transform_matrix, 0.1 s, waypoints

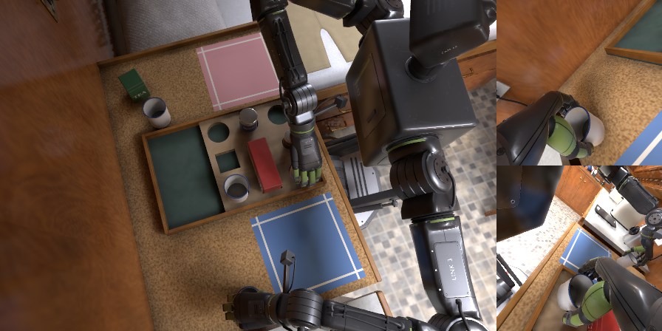R 239 109 77, -1 -2 -100, -17 99 -2, 82, tips 16 -1 125, 21 95 125, 4 96 125, -13 95 121, -28 93 107. L 429 446 60, 1 0 -100, -100 1 -1, 62, tips 15 -7 125, 21 -83 125, 4 -84 126, -12 -86 122, -27 -82 111. Base. Camera 428 395 969, -3 -32 -95, -100 9 0
right matrix: -0.985 -0.171 -0.007 0.239 -0.171 0.985 -0.022 0.109 0.011 -0.021 -1.000 0.077; gripper: 0.082; thumb: 0.016 -0.001 0.125; index: 0.021 0.095 0.125; middle: 0.004 0.096 0.125; ring: -0.013 0.095 0.121; little: -0.028 0.093 0.107
left matrix: -0.013 -1.000 0.013 0.429 -1.000 0.013 0.004 0.446 -0.004 -0.013 -1.000 0.060; gripper: 0.062; thumb: 0.015 -0.007 0.125; index: 0.021 -0.083 0.125; middle: 0.004 -0.084 0.126; ring: -0.012 -0.086 0.122; little: -0.027 -0.082 0.111
base: 0.000 0.000 0.000

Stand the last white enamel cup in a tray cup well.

right matrix: -0.985 -0.171 -0.007 0.239 -0.171 0.985 -0.023 0.109 0.011 -0.021 -1.000 0.077; thumb: 0.015 -0.002 0.125; index: 0.021 0.096 0.125; middle: 0.004 0.095 0.125; ring: -0.013 0.096 0.121; little: -0.028 0.094 0.107
left matrix: -0.004 -1.000 0.014 0.429 -1.000 0.004 0.005 0.446 -0.005 -0.014 -1.000 0.060; gripper: 0.047; thumb: 0.015 -0.008 0.125; middle: 0.004 -0.081 0.125; ring: -0.012 -0.080 0.122; little: -0.028 -0.090 0.109
